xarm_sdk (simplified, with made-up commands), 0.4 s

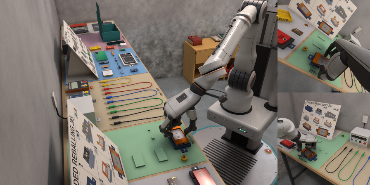R 607 2 29, 2 2 -100, 86 -51 1, 28, tips 23 33 156, 24 100 158, 9 64 90, -14 61 80, -31 59 73. Base. Camera 1254 452 721, -59 -61 -53, -70 71 -4
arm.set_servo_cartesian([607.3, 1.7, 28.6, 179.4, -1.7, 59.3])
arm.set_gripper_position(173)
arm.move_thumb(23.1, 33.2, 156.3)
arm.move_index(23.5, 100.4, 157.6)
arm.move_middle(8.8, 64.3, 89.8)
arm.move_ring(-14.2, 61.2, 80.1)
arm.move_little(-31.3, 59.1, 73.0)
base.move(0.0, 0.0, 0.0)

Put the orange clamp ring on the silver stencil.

arm.set_servo_cartesian([607.3, 1.7, 23.1, 179.4, -1.7, 59.2])
arm.set_gripper_position(79)
arm.move_thumb(24.1, 48.2, 151.3)
arm.move_index(25.6, 86.3, 152.5)
arm.move_middle(8.8, 64.3, 89.7)
arm.move_ring(-14.3, 61.5, 79.7)
arm.move_little(-30.8, 59.1, 73.0)
base.move(-0.1, -0.1, 0.0)
